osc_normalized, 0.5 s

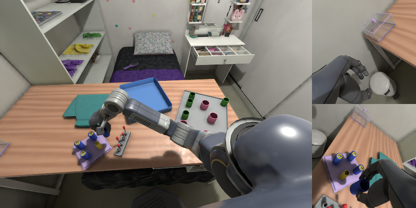R 472 59 146, -1 -1 -100, 59 81 -1, 24, tips 15 27 124, 24 67 126, 7 66 125, -10 43 56, -22 42 51. L 342 495 166, 0 0 -100, -61 -80 0, 29, tips 14 -25 124, 24 -69 125, 6 -69 125, -10 -40 66, -21 -39 60. Base. Head -26 49. Camera 103 -33 665, 59 -29 -75, -44 -90 0

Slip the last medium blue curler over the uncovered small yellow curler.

[-0.026, 0.346, -0.132, -0.002, 0.002, 0.144, 0.80, 0.000, 0.000, 0.000, 0.000, 0.000, 0.000, 0.000, 0.000, 0.000, 0.000, 0.000, 0.000, 0.000, 0.000, 0.000, 0.000, 0.002, -0.001, 0.000, 0.000, 0.000, 0.39, 0.000, 0.000, 0.000, 0.000, 0.000, 0.000, 0.000, 0.000, 0.000, 0.000, 0.000, 0.000, 0.000, 0.000, 0.000, 0.000, 0.000, 0.000, 0.000, 0.000]
